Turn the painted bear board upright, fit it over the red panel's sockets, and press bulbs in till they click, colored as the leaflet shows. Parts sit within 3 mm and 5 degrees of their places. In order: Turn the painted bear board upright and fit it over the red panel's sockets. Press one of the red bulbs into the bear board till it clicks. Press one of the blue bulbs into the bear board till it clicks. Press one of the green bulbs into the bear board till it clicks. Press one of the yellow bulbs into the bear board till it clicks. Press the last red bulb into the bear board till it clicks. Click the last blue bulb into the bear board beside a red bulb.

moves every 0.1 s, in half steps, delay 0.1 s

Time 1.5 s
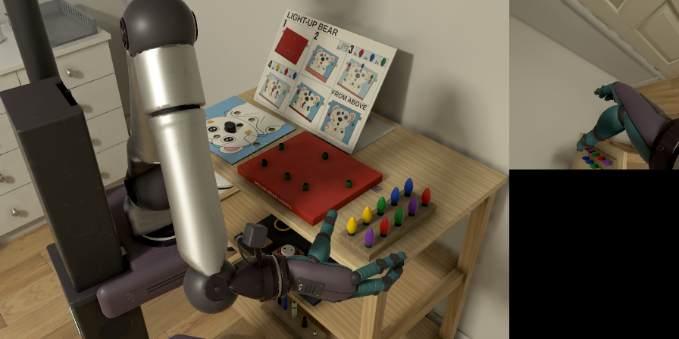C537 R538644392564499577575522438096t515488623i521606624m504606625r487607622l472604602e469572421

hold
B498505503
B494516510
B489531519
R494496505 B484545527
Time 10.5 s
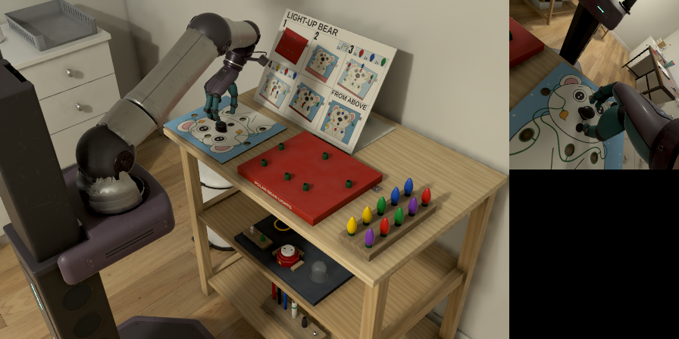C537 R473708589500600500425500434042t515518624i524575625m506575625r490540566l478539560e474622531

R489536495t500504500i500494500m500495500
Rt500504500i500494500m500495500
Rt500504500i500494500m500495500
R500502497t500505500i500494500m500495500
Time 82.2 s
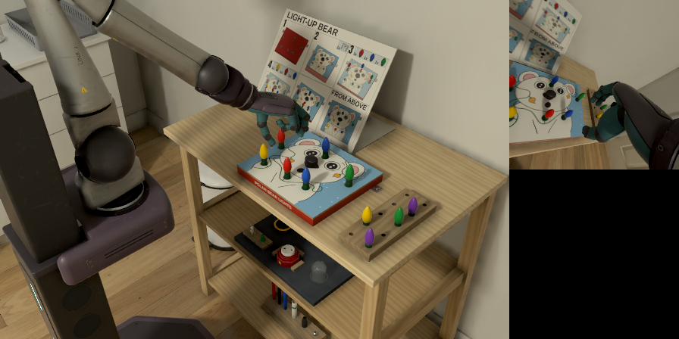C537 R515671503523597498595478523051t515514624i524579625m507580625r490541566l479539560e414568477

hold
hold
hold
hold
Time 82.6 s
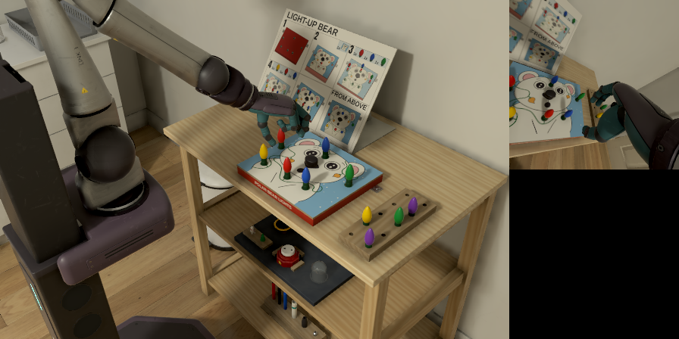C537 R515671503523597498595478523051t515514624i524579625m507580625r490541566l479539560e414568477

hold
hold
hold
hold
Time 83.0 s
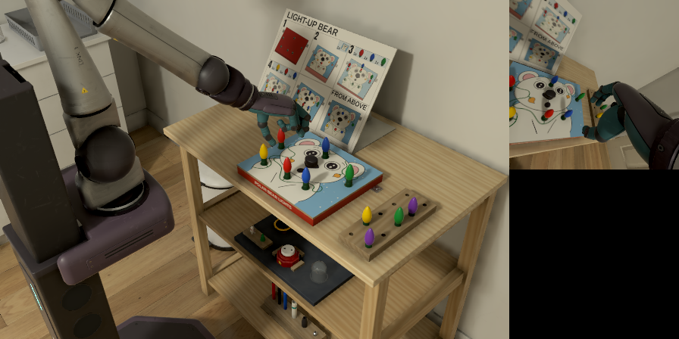C537 R515671503523597498595478523051t515514624i524579625m507580625r490541566l479539560e414568477

hold
hold
hold
hold
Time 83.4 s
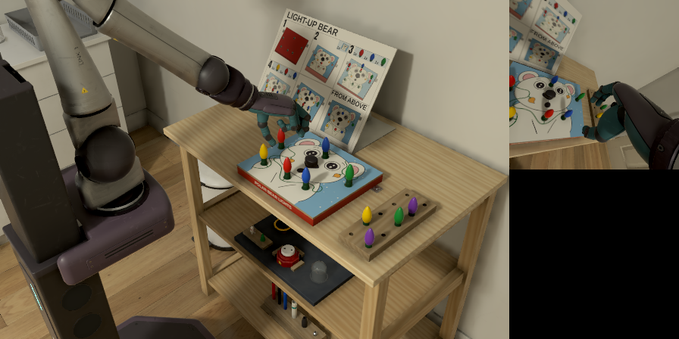C537 R515671503523597498595478523051t515514624i524579625m507580625r490541566l479539560e414568477

done
